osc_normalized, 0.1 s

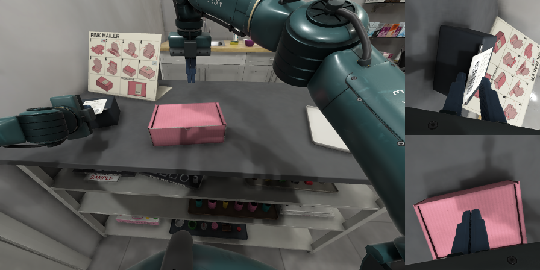R 602 -34 173, 14 1 -99, -3 -100 -1, 0. L 581 311 82, 91 19 -37, 36 8 93, 21. Camera 115 -10 331, 77 -10 -63, -12 -99 0

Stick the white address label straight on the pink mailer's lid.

[-0.004, -0.002, 0.000, 0.000, 0.000, 0.000, 0.99, 0.000, 0.000, 0.000, 0.000, 0.000, 0.000, 1.00]
